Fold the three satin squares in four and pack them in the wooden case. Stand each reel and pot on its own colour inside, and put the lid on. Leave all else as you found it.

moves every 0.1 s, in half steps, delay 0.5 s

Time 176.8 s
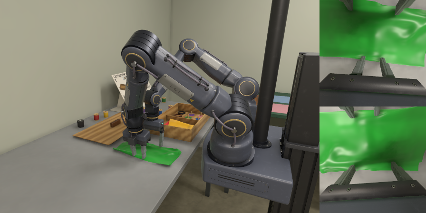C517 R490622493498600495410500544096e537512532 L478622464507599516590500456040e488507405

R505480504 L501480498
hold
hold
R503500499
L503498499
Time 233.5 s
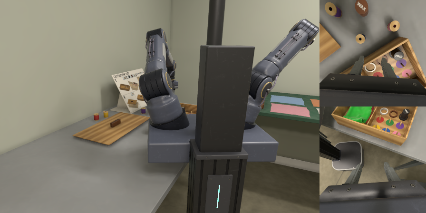C517 R622585561441581498497500600060e656491499 L514598602500600501590500543046e495499538

L384500469500488500500
L385502472500488500500
L383502473500488500500
L384502474500490500500
L386500475500490500500
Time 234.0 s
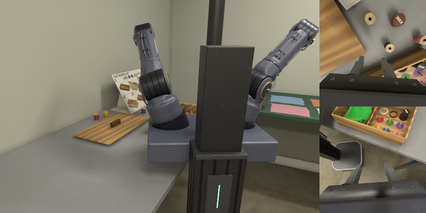C517 R622585561441581498497500600060e656491499 L486598595500600500585500552046e481493532

L392502477500490500500
L393502480499488502500
L400504483499488502500
L401502486500488500500
L405502486500490500500e456528491
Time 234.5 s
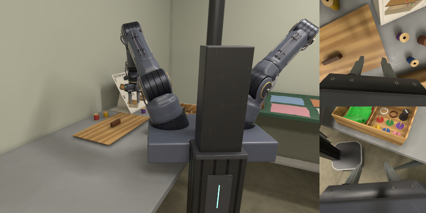C517 R622585561441581498497500600060e656491499 L457599588500600500580499560046e466491527

L415502490502490501500
L424506494502490501500
L427510496500492500500
L434514496500494500500
L439520499
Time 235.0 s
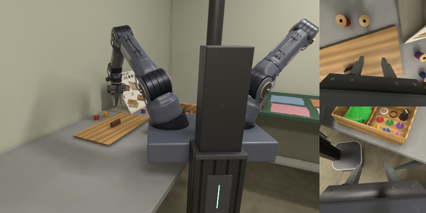C517 R622585561441581498497500600060e656491499 L430600583500600500573500568046e455496524

L441524500500496500500
L445528501500496500500
L448530503502496501500
L460526502502496501500
L473518501
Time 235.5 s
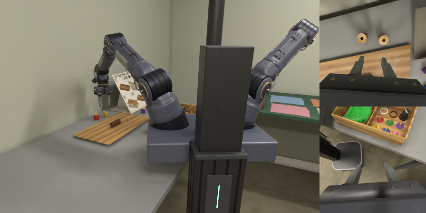C517 R621585561441581498497500600060e656491499 L411603582500600500568500573046e446504523

L485508500
L496502500
hold
hold
hold
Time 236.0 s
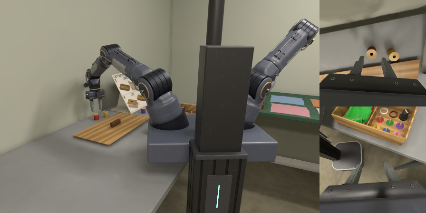C517 R621585561441581498497500600060e656491499 L398610583501600501566499575046e440517525

hold
L503498499
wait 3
L500504500
L501512498
L501524498
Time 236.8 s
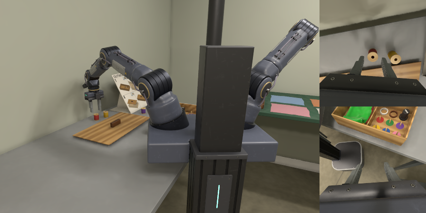C517 R621585561441581498497500600060e656491499 L397611583500600501566499575046e440519525

L502530496499500502500
L501532498
L501532498
L501534498
L501532498
L501526498
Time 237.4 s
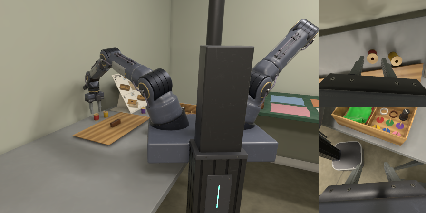C517 R621585561441581498497500600060e656491499 L397614583500600501566499575046e440521526

L501518498
L501508498500500500500
hold
hold
hold
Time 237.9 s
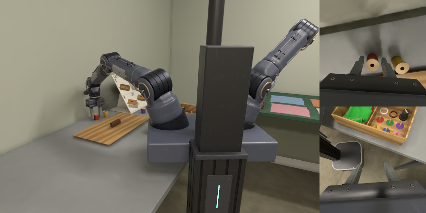C517 R621585561441581498497500600060e656491499 L398623583500600500566500575046e439527527

L501498498500500500494
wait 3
L499498497500500500494
hold
L501498498500500500494
hold
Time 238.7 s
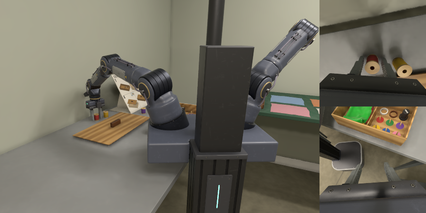C517 R621585561441581498497500600060e656491499 L398625583500600500566500575046e439529528

L501498498500500500494
hold
hold
hold
L501486498
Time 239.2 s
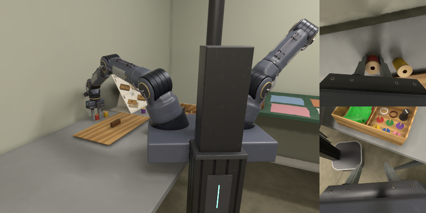C517 R621585561441581498497500600060e656491499 L397625583500600500566500575032e439529528

L501470498
L503452499
L503446497500502500500
L504444495
L507450494501502498500
L515460496501506498500
L524468496500512500500
L542472495500516500500
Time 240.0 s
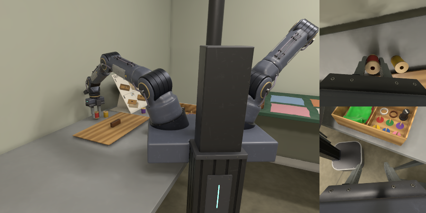C517 R621585561441581498497500600060e656491499 L398620583500600500566500575032e440525527

L560474494500516500500
L579474494500514500500
L594476492500514500500
L605478491500516500500
L612480491498516499500
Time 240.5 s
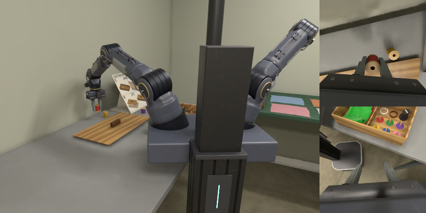C517 R621585561441581498497500600060e656491499 L401608583500600500570500572032e441515525

L615482493498516499500
L615486493498516499500
L616488491501516498500
L608492490500516500500
L601494491500514500500
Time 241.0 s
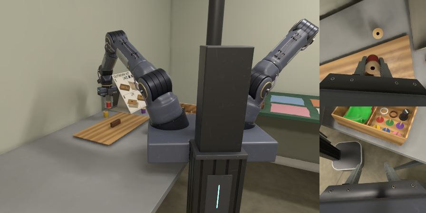C517 R621585561441581498497500600060e656491499 L421603582500600501579500561032e449500522

L599496494500514500500
L602498494501514498500e532488506
L604500493499514497500
L607500492500514500500
L612500491500514500500
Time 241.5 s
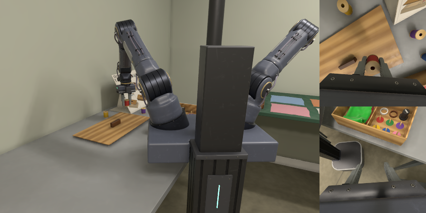C517 R622585561441581498497500600060e656491499 L451599580500600500587500550032e461489521

L612500490500514500500
L614500490501514498500
L611502493501514498500
L609502492500514500500
L603502492500514500500
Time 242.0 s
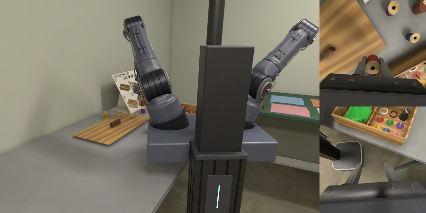C517 R621585561441581498497500600060e656491499 L477599579500600500592500538032e471485523

L598502492500514500500
L591502493501514498500
L584502494501514498500
L569504494501514498500
L561504492500514500500
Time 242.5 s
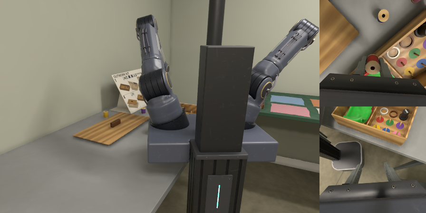C517 R622585561441581498497500600060e656491499 L506600577500600500596500526032e486484526

L546504495500512500500
L535506496500510500500
L526514496
L520524496
L515532496
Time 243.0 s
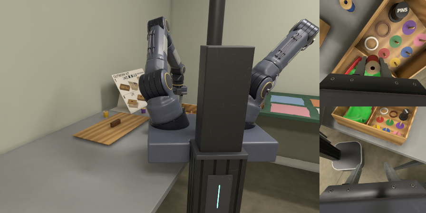C517 R622585561441581498497500600060e656491499 L529601576500600500599500514032e499487529

L512538497
L507534499
L501524498
L499512497
hold
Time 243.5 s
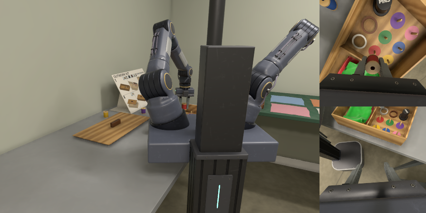C517 R622585561441581498497500600060e656491499 L539604575500600500600500507032e505490531

hold
hold
hold
hold
L497500497
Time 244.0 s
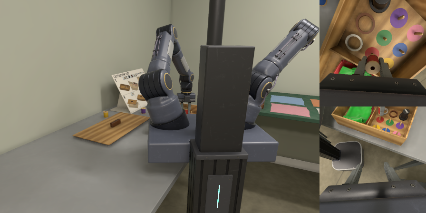C517 R622585561441581498497500600060e656491499 L541612575500600500600500507032e508494534

hold
L496498498
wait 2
L499502497
L497506497
L497508497
L497510497
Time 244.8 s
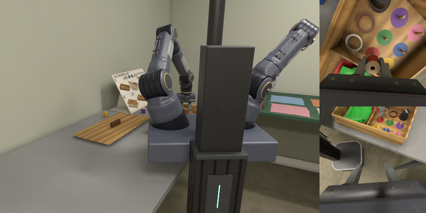C517 R622585561441581498497500600060e656491499 L541612575500600500600500507032e508494534

L497510497
L497510497
L498510499
L498510499
L498510499
L499508497
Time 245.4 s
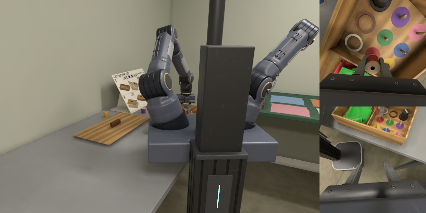C517 R622585561441581498497500600060e656491499 L541614575500600500600500507032e509495534

L499510497
L499510497
L496510498
L498510499
L498510499
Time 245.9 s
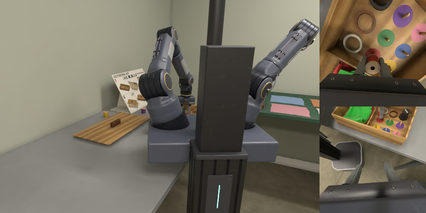C517 R622585561441581498497500600060e656491499 L540617575500600500600500507032e509497536

L499510497
L497510497
L499510497
L498510499
L498510499
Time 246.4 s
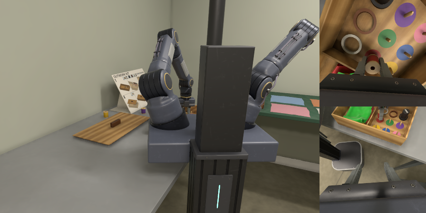C517 R622585561441581498497500600060e656491499 L540619574500600500600500507032e510499537

L498506499e492510507
L498498499e499502502
hold
hold
hold
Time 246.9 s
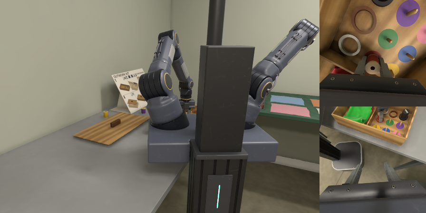C517 R622585561441581498497500600060e656491499 L541622574500600500600500507032e511501538

hold
hold
L499498497500500500515
hold
hold
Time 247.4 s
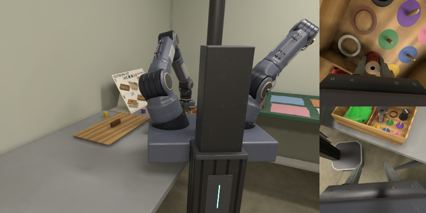C517 R622585561441581498497500600060e656491499 L540623574500600500600500507032e511501538

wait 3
L498488499
L498476499
L499462497501502498500
L497454497
L497450497
L499452497
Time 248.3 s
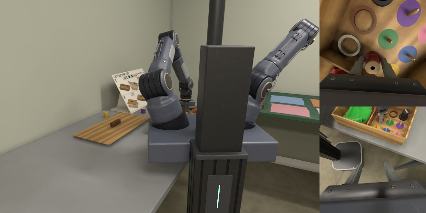C517 R622585561441581498497500600060e656491499 L541623574500600500600500507047e511501538

L490452498500496500500
L478452499500494500500
L450456495500490500500
L424462494500486500500
L409476496500484500500
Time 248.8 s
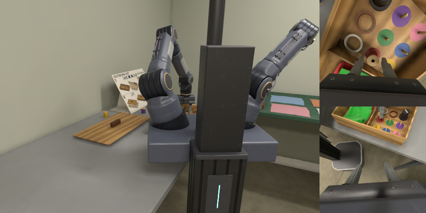C517 R622585561441581498497500600060e656491499 L540613574501600500600499506047e508495534

L409488498500482500500
L403498500500480500500
L399498500500478500500
L390498501500478500500
L388498500500480500500
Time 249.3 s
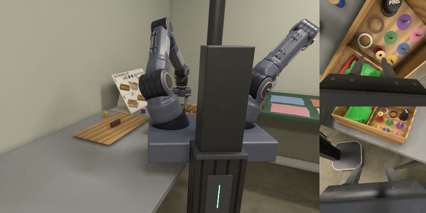C517 R622585561441581498497500600060e656491499 L531602574500600500599499513047e501486529

L383500502500478500500
L382500504500478500500
L381500505500478500500
L378498508499478502500
L384500509499480502500
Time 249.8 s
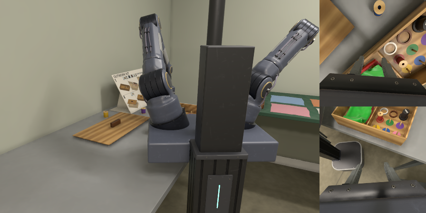C517 R622585561441581498497500600060e656491499 L506601574501600501595499531047e487483525

L387500512500480500500
L388500515500478500500
L394498520500478500500
L404498522500480500500
L411500526502480501500
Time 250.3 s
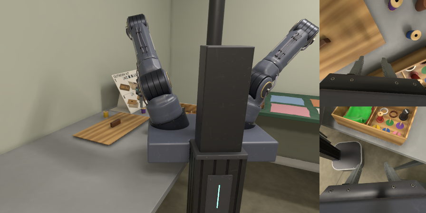C517 R622585561441581498497500600060e656491499 L476601575500600500587499549047e472484522

L414502529502482501500
L419504533500488500500
L420508536500490500500
L419514538500492500500
L421518534502492501500
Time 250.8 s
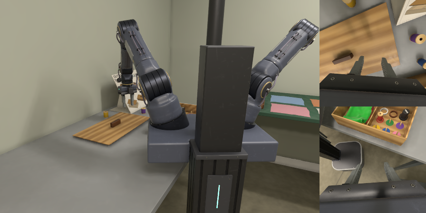C517 R622585561441581498497500600060e656491499 L448601580501600500577499564047e461490523

L426520532502492501500
L438522529502492501500
L447524524500492500500
L464524517500492500500
L479524508501494503500
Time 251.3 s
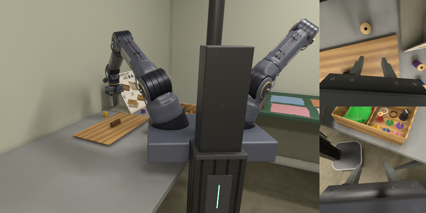C517 R621585561441581498497500600060e656491499 L426603589501600500569500573047e454503528

L489524504
L495526502
L497528501
L498528499
L499528497
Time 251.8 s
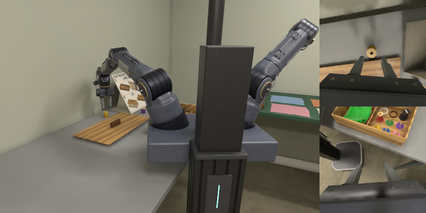C517 R621585561441581498497500600060e656491499 L411609596501600500563499577047e448522533

L501530498
L501530498
L501532498
L501524498
L501518498
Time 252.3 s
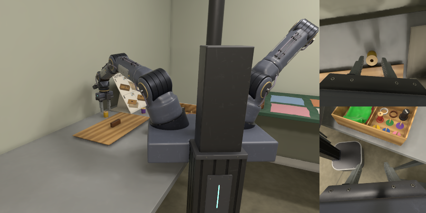C517 R621585561441581498497500600060e656491499 L410616597500600500562500578047e448529534

L501508498
hold
hold
hold
hold
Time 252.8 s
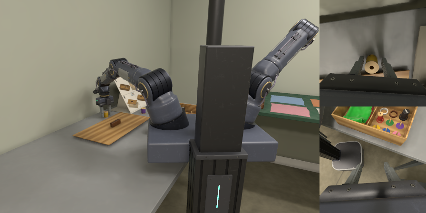C517 R621585561441581498497500600060e656491499 L410624597500600500562500578047e447535535

hold
L502498496
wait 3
L501498498501500498494
hold
hold
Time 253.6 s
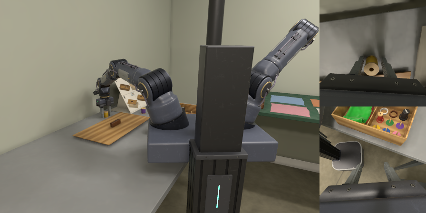C517 R621585561441581498497500600060e656491499 L410625597500600500562500578047e448536535

hold
hold
L501498498500500500494
hold
L501498498500500500494
hold
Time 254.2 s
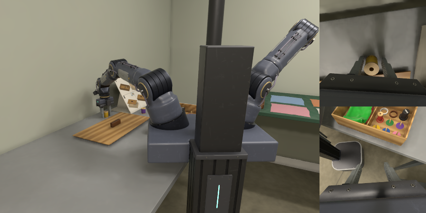C517 R621585561441581498497500600060e656491499 L410625597501600501562499578047e447536535

L499500497500500500494
hold
hold
hold
hold
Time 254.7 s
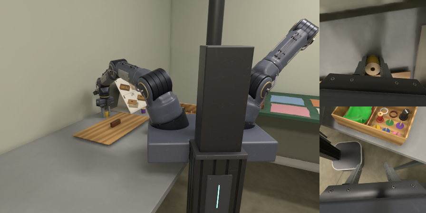C517 R621585561441581498497500600060e656491499 L410625597501600500562499578032e447536535

L502488496
L502474496
L502456496499500502500
L502448496
L504446495
L507452494500502500500
L515458491500504500500
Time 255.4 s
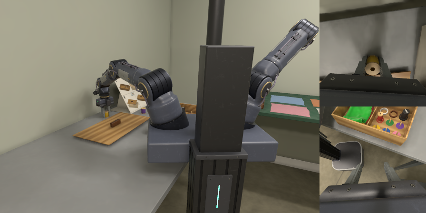C517 R621585561441581498497500600060e656491499 L410625597501600500562499578032e447535535

L525462487500508500500
L544464480500508500500
L562466471500510500500
L579468466500510500500
L588472461500510500500e528422473
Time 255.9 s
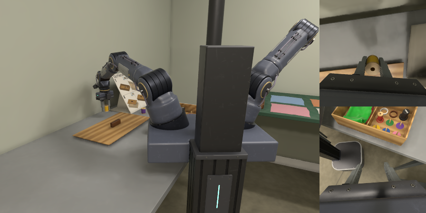C517 R621585561441581498497500600060e656491499 L411613596500600500563500578032e448525534

L596476458500508500500
L599480457498510499500
L594486462498510499500
L591492464498512499500
L587498467500512500500
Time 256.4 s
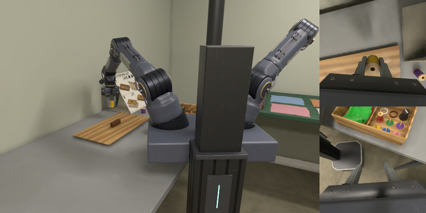C517 R621585561441581498497500600060e656491499 L423605591499600500569500573032e453506530

L590500471501514498500
L596500473501514498500
L601498476500514500500
L607498478498514499500
L610500480498516499500
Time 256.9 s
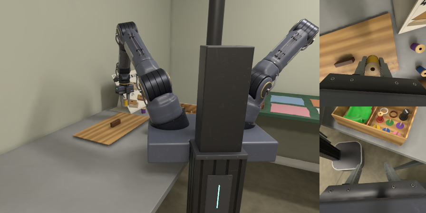C517 R622585561441581498497500600060e656491499 L448601582499600500575501566032e462491524

L614500481500516500500
L613500483500514500500
L617500485501514498500
L612500485501514498500
L611500487500514500500
